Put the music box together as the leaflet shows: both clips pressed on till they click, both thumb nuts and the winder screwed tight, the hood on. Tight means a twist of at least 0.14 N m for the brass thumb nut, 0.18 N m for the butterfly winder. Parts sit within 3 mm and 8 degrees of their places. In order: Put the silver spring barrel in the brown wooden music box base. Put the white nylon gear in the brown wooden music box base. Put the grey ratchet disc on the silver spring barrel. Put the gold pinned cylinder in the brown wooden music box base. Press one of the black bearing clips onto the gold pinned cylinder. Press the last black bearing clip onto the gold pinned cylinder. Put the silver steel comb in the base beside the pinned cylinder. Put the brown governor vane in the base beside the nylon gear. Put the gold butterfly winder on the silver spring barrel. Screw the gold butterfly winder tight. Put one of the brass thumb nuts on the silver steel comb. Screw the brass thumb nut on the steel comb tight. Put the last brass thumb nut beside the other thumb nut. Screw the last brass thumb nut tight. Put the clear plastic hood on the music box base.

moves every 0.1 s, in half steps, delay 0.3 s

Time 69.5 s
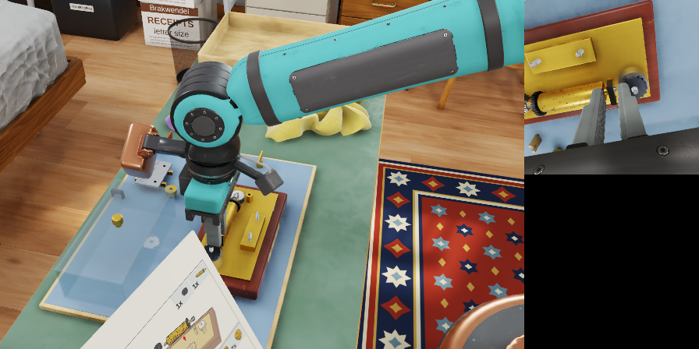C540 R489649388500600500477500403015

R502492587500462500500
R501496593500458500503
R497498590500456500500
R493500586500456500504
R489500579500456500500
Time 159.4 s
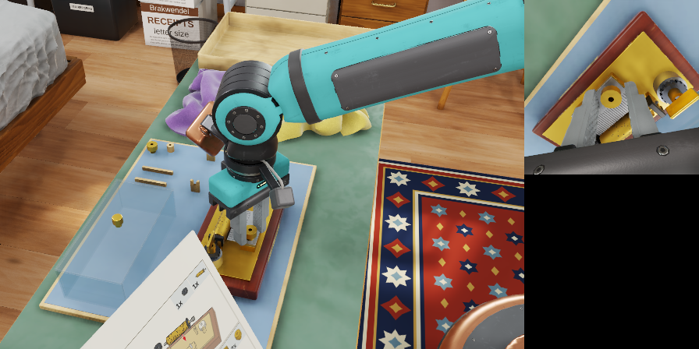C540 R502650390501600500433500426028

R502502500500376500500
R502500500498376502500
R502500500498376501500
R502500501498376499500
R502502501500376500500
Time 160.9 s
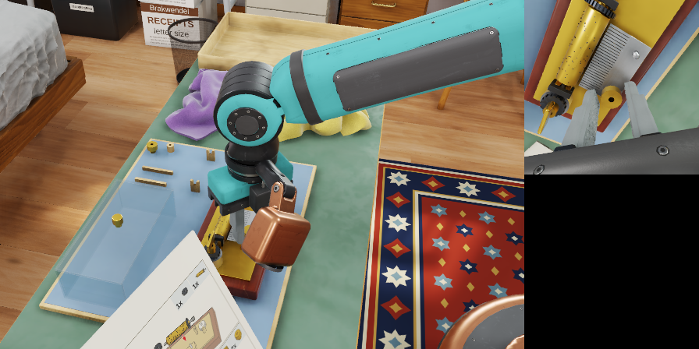C540 R502650390500600501582499557028

hold
hold
R503500501500500500500
hold
hold
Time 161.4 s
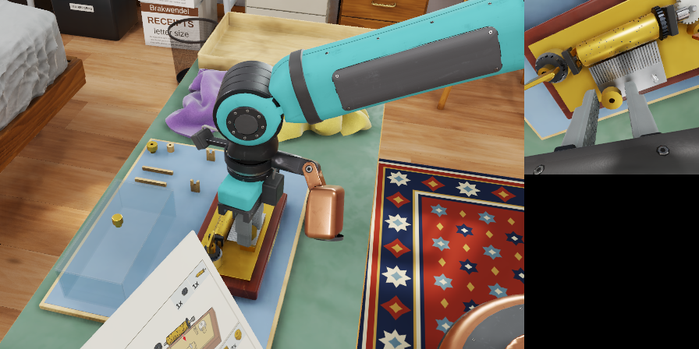C540 R502650390500600500538500592028

R502502499500498500483
hold
R502500499500512500500
R503500501500534500500
R503502501500572500500
R503502501500602500500
R503502501500624500500
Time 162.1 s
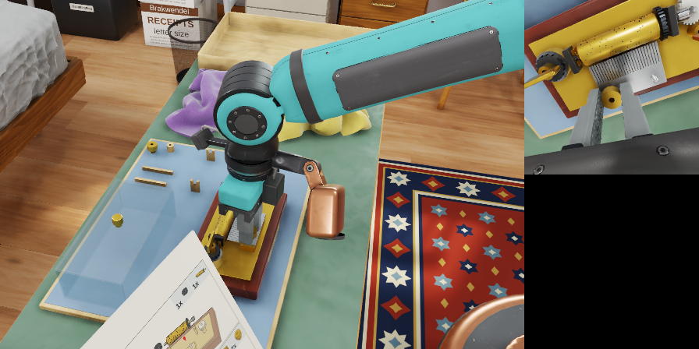C540 R502650390500600500539500592020

R503502500500630500500
R503502500500632500500
R503502499500630500500
R502502498500630500500
R502502500500630500500
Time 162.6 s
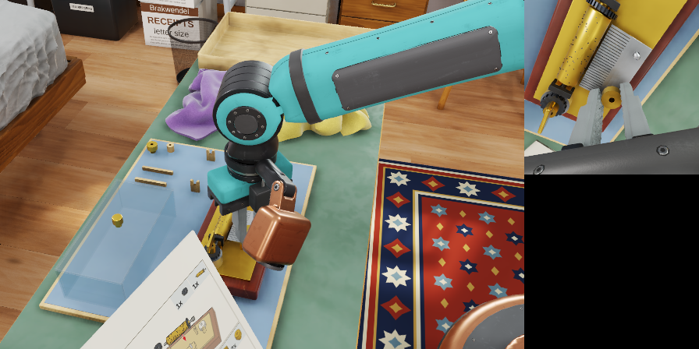C540 R502650390500600500592500540020

R502502500500632500500
R502502499501632502500
R502502499501632502500
R500502500501630501500
R500502500500630500500
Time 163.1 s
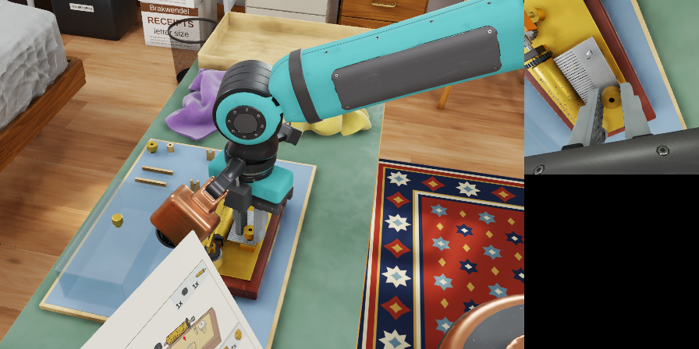C540 R502650390501600500582499443020

R500502500500632500500
R500502500502632500500
R500502500502632500500
R500502500502630499500
R500502500500630500500
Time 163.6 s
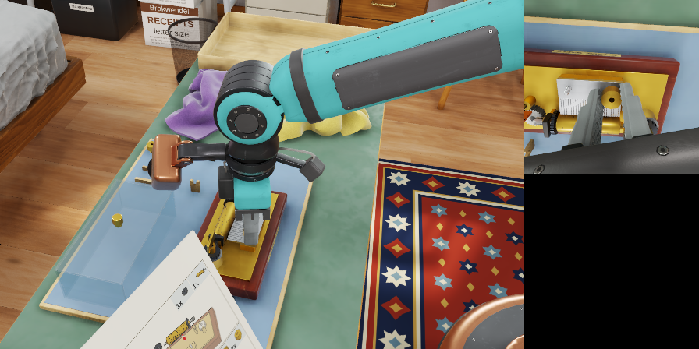C540 R502650390500600499495499400020

R501502502500630500500
R502502501500632500500
R502502501500632500500
R502502501500632500500
R502502502500632500500
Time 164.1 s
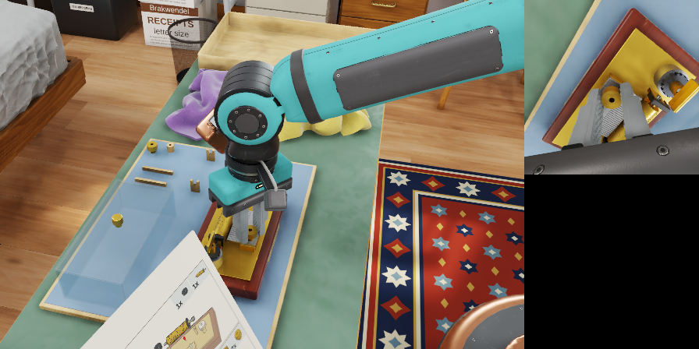C540 R502650390500600499412500452020

R502502502500628500500
R503502501499610498500
R502502499499590498490
R500502500499566498500
R500502500500550500500
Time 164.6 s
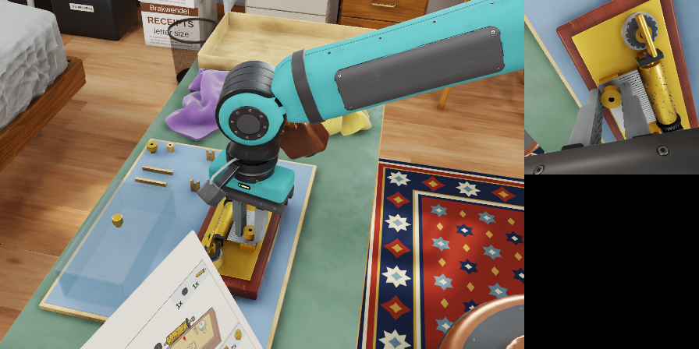C540 R502650390499600500413499550019

R500502500500536500500
R500502500500526500500
hold
hold
hold
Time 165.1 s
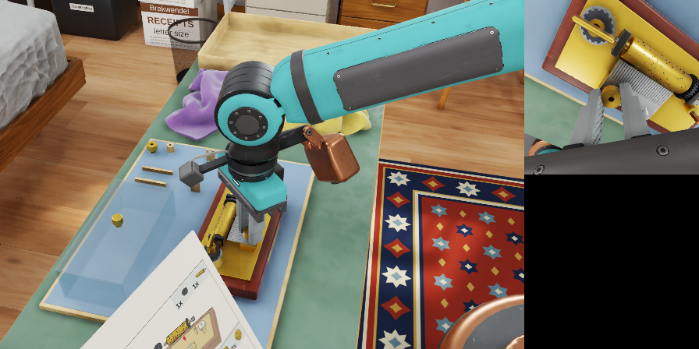C540 R502650390500600500449500586018

R500502500500502500511
hold
hold
hold
R504496500
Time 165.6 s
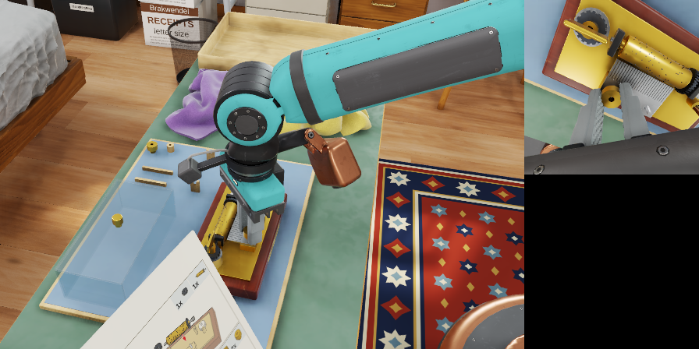C540 R502650390500600500454500589024

R503488499
R501478503499498502500
R489472517499486502500
R477472536500472500500
R466480550500460500500
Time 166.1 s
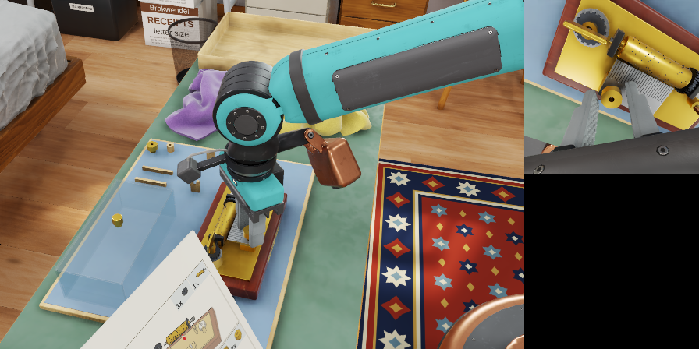C540 R502650390500600500455500589029

R461488556500456500500
R460490557500454500500
R461494558502454501503
R462496558501454501500
R461498558501454501500
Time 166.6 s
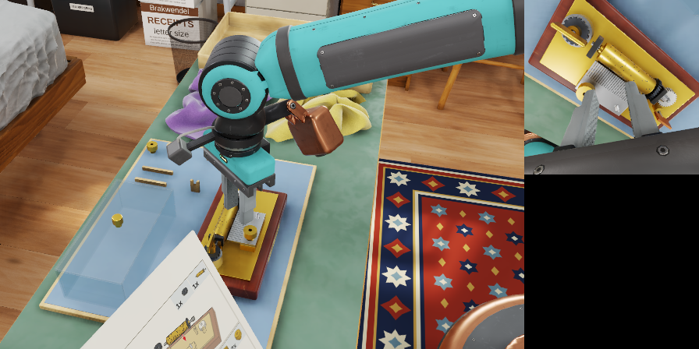C540 R496645397500600500437500578029

R462498558500454500500
R460498559500454500500
R460500558501454502500
R461502557501454502503
R461502559501454502500
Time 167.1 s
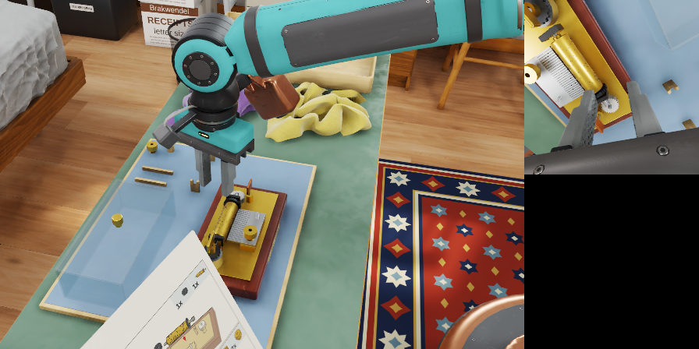C540 R487643410500600500414500550032

R462502558501454502500
R461504559500454500500
R461504557500454500500
R459506558502454500500
R461506558502454502500
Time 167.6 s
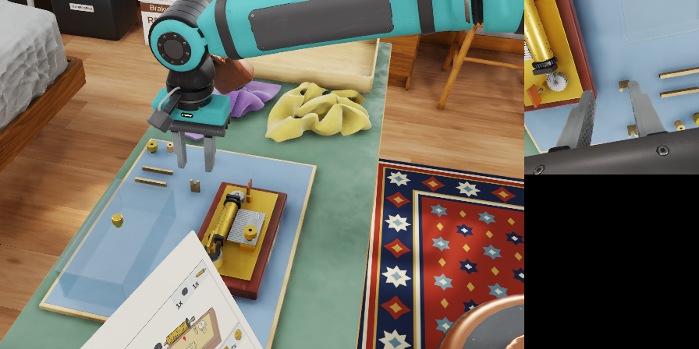C540 R478643423500600499401500516035

R462508558502454502500
R460510557500454502500
R462510557500454500500
R461512558500454500500
R461514556500454500500
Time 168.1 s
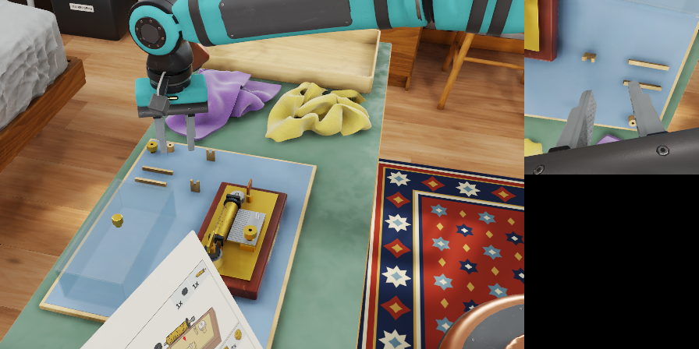C540 R468645437500600500403500477035

R461518557499454502500
R462524557501454503500
R463528554501456503500
R472532541502466501500
R480534530500476500500
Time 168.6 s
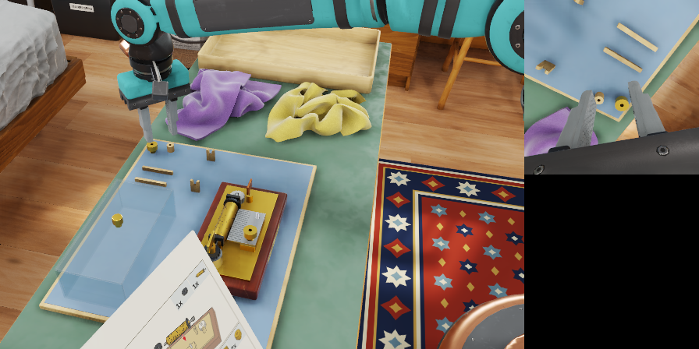C540 R460647449501600499415500447035

R492524514
R497512506
hold
hold
R501512499
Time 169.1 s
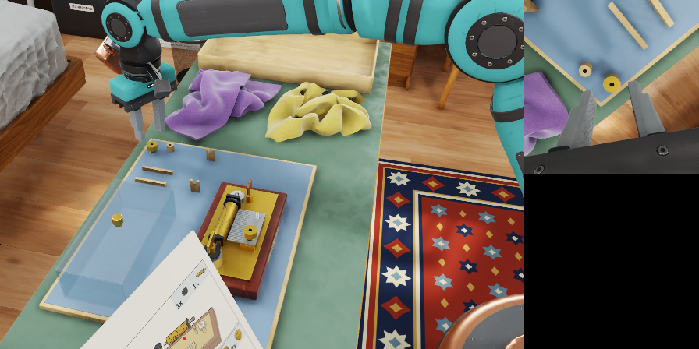C540 R454654458500600499431500427035

R501522499
R502532496
R503534497
R503528497
R501520499501500501500
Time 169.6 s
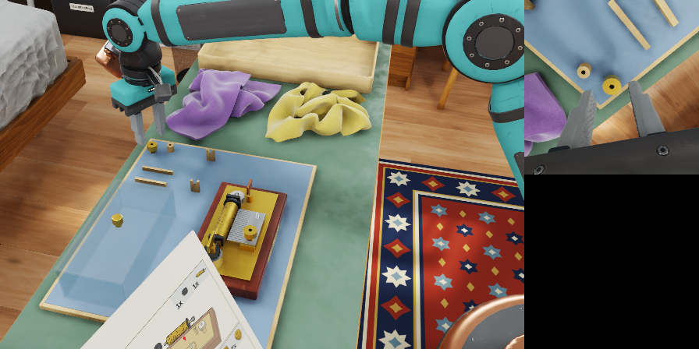C540 R453656458500600499431500427035

hold
R501504499
hold
R503502500500500500478
hold
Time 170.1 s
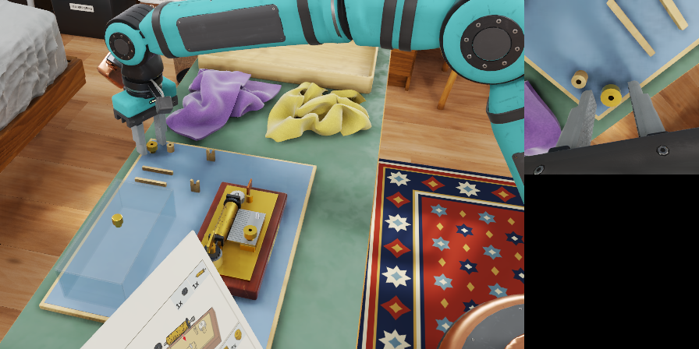C540 R453661458500600500431500427035

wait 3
R501500499500500500492
hold
hold
R501488499
R506472494500496500500
R520448478500486500500
R538434459500474500500
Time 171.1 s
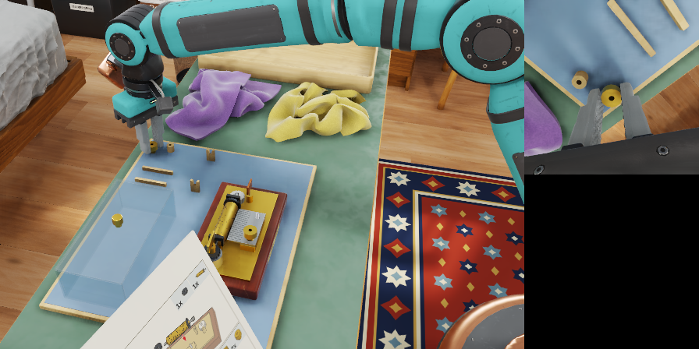C540 R454661458500600500431500427020

R553434442500464500500
R561446435500460500500
R564462431500458500500
R562472430500456500500
R565478431500456500500
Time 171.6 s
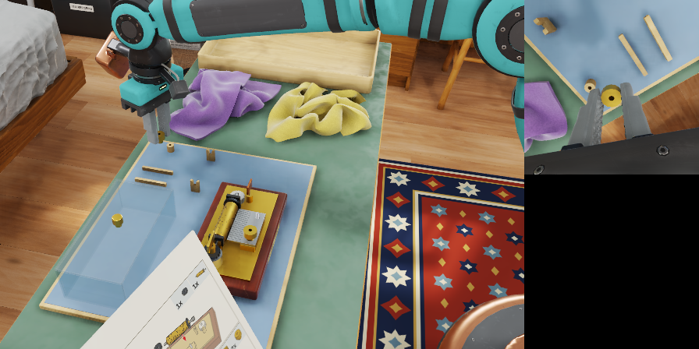C540 R460650450500600500444500417020

R563482431500456500500
R564486431500456500500
R565488431500456500500
R564492430498456498500
R564492429498456498500
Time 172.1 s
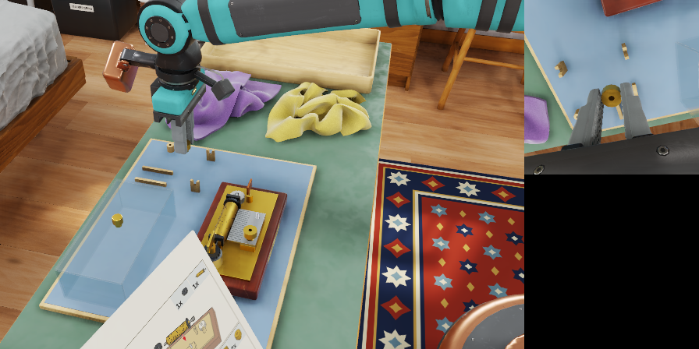C540 R474644435500600501475500403020

R565496431498456500500
R565498431500456500500
R564500430500456500500
R563502431500456500500
R562508433498458500500
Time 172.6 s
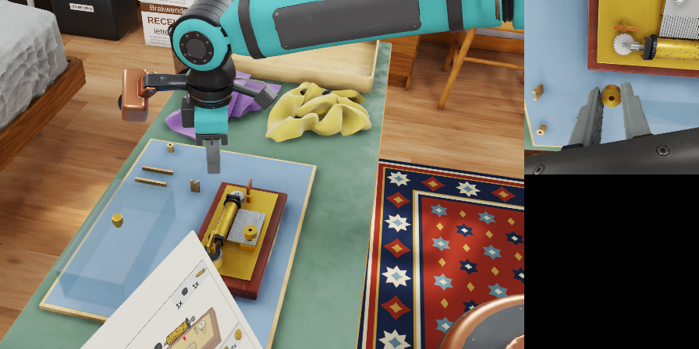C540 R489642418500600500513500401020

R561510438498460499500
R547514449498468499500
R535516463498478499500
R518514480500488500500
hold
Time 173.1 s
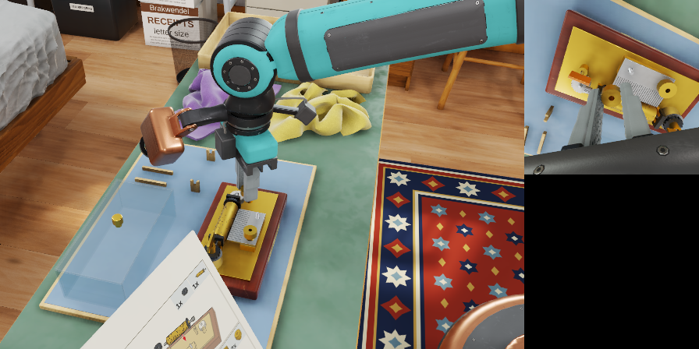C540 R502644404500600500543500410020

R503502499500498500500
hold
hold
hold
R503504499
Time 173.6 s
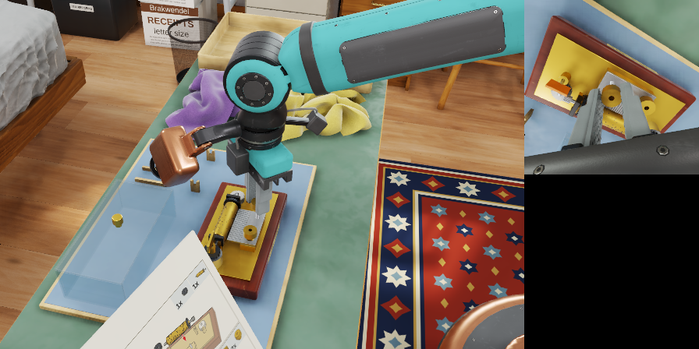C540 R505646401500600500548500413020

R503508499
R503510499
R503508499
R503508499
R503508499
R500510500
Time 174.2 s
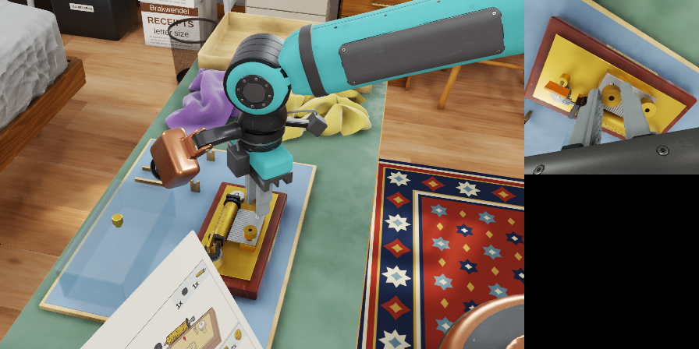C540 R505647401500600500548500412020

R502510501
R502510501
R503510499
hold
hold
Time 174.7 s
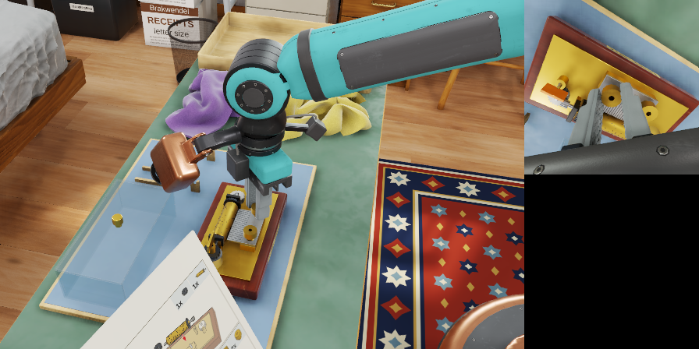C540 R505648401500600500548500412020

R503502499500516500490
R503502499500536500500
R503502499500570500500
R503502499500598500500
R502502501500616500500
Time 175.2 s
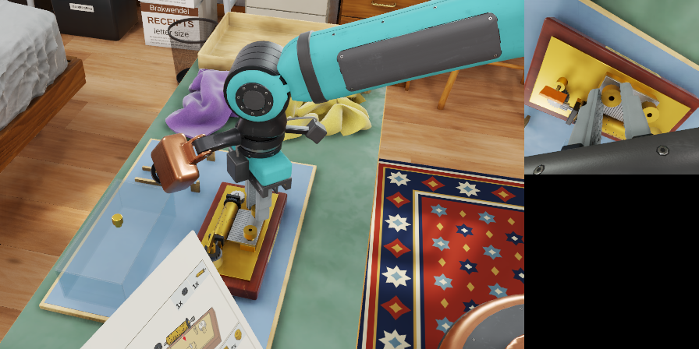C540 R505649401500600500544500410020

R502502500500622500500
R502502500500622500500
R502502500500622500500
R502502499500622500500
R502502499500624500500
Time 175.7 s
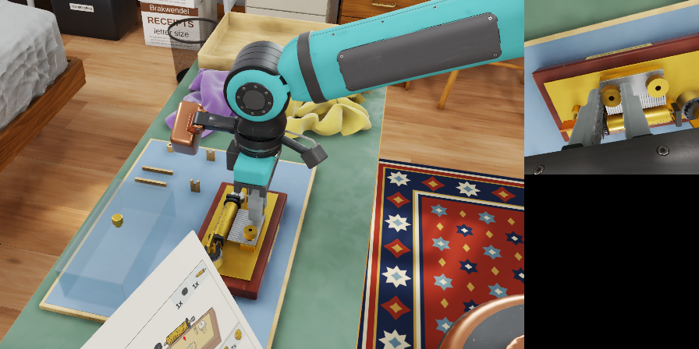C540 R505649401500600500468500405020

R503502500500624500500
R503502499500624500500
R503502499500622500500
R502502498500622500500
R502502500500622500500
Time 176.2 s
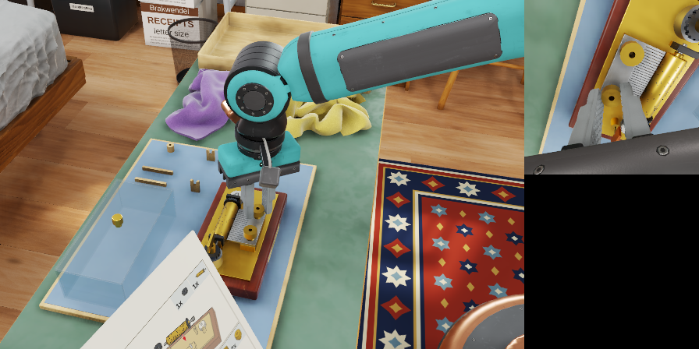C540 R505649401500600500404500472020

R502502500500624500500
R502502499500624500500
R502502499500624500500
R501502499500622500500
R503502500500616500500
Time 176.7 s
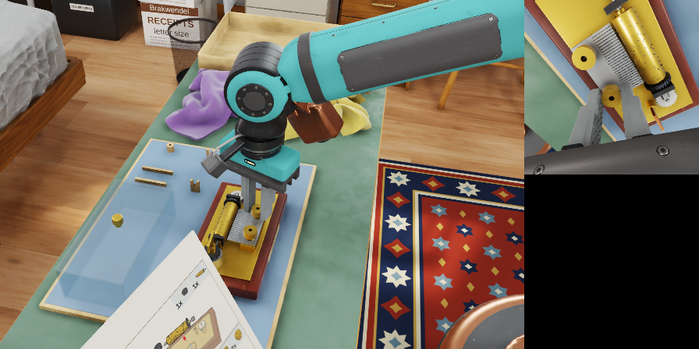C540 R505649401500600501422500562020

R503502499498580499500
R502502500498540500500
hold
hold
hold
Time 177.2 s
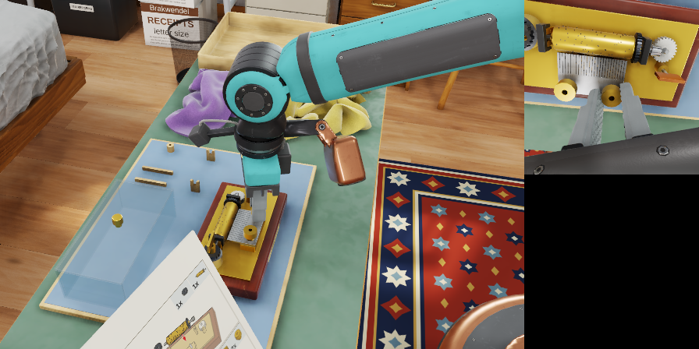C540 R505649401500600500493500600020

R502502500500488500510
R502502500500472500509
R502502500500436500500
R502500500500404500500
R502500498500380500500
R503500499500374500500
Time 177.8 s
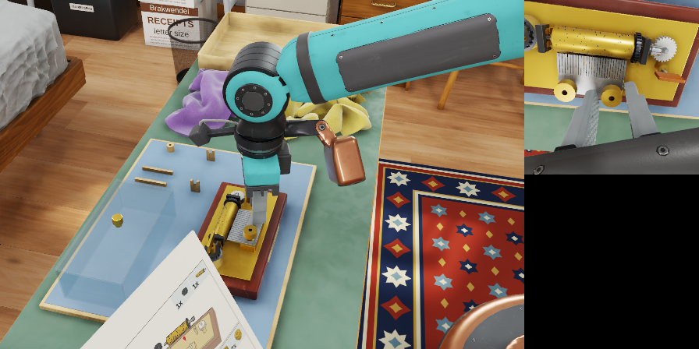C540 R505649401501600500487500599029

R501500498500372500500
R500500500500372500500
R500500500500372500500
R503502501500374500500
R502500500500374502500
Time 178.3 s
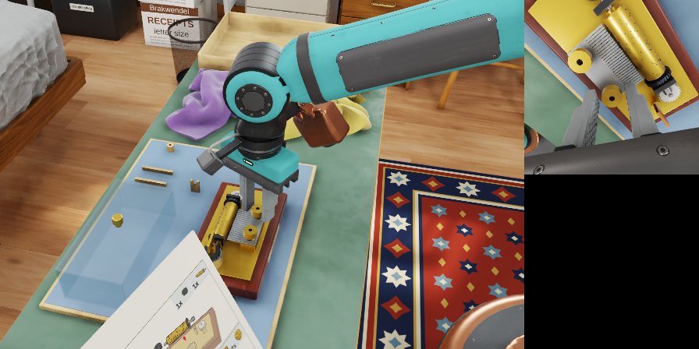C540 R505649401501600500417500555029

R504500500500374502500
R502500500500372502500
R502502501500372500500
R502502501500374500500
R503500500499374501500
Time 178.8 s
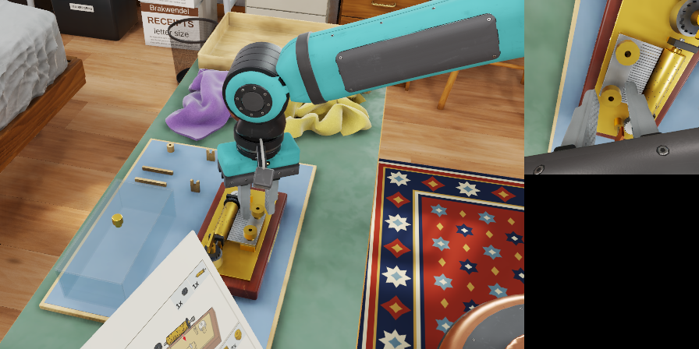C540 R505649401500600500408500461029

R503500501498374501500
R502500499498372501500
R502502500500372500500
R502500500500372500500
R502500500500374500500
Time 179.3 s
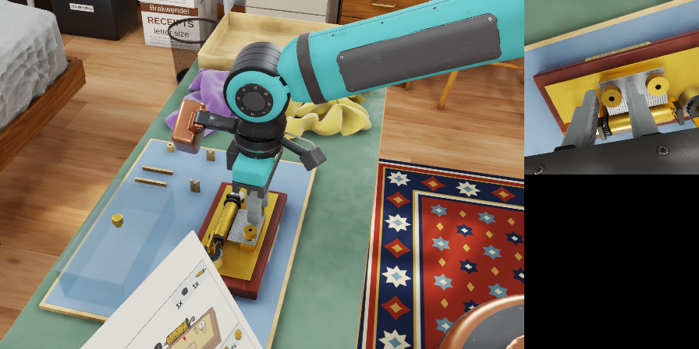C540 R505649401500600500482500402029

R502500501498374499500
R500502500497374500500
R500502500499374501500
R502500499500374500500
R502500499500372500500
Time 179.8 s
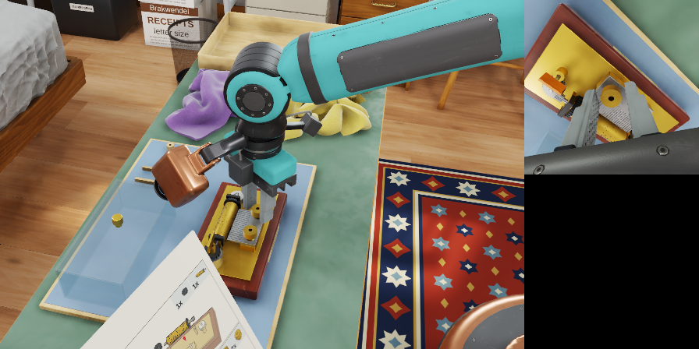C540 R505649401500600500572500431029

R502500500500372498500
R502502500500376500500
R502500500500394500500
R502500501500418500500
R502500501501450498500
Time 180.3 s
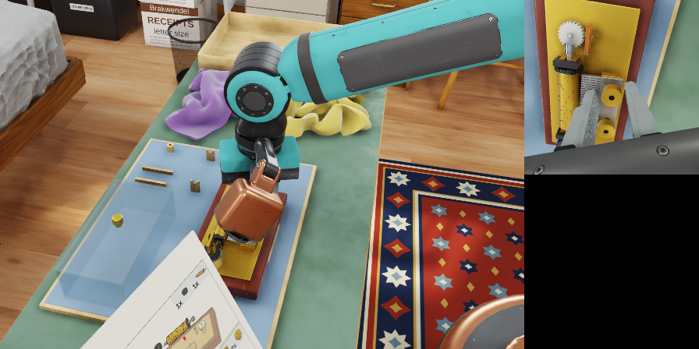C540 R505649401500600500598500522029

R503502500500476500483
R503502500500506500500
R503500500500534500500
R503502500500572500500
R503502500500604500500
